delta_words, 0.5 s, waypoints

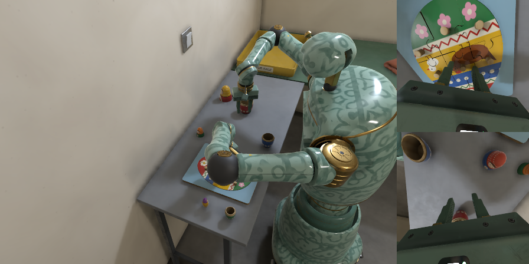R 153 815 1005, -1 100 0, -100 -1 -8, 42. L 40 908 737, 0 100 1, -85 1 -53, 42. Base. Camera 939, -5 68 73, 100 8 0

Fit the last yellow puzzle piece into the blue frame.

R right 0 tipaway 0 L left 1 up 28 near 6 ccw 1 close 1 B500500500
